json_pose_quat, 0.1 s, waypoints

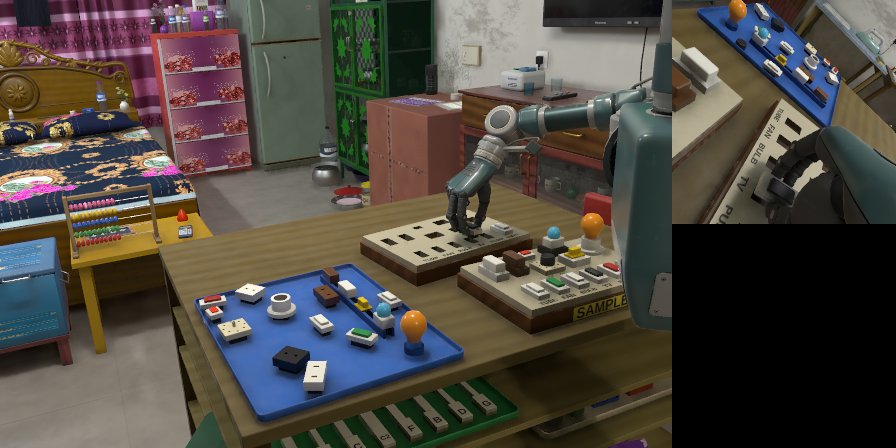R 338 -504 75, 0 0 -100, 67 74 0, 19, tips 15 29 124, 24 63 125, 7 63 125, -10 42 56, -22 42 51. Base. Camera 190 749 528, 32 -89 -33, -95 -32 -6
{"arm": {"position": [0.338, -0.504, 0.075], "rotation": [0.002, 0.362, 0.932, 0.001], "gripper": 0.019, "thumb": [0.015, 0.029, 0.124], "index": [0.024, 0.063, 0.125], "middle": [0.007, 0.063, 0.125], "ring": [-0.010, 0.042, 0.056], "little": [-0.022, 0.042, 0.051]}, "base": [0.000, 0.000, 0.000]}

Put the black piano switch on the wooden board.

{"arm": {"position": [0.337, -0.505, 0.070], "rotation": [0.001, 0.358, 0.934, 0.002], "gripper": 0.005, "thumb": [0.017, 0.045, 0.119], "index": [0.023, 0.055, 0.122], "middle": [0.006, 0.055, 0.122], "little": [-0.021, 0.041, 0.052]}, "base": [0.000, 0.000, 0.001]}
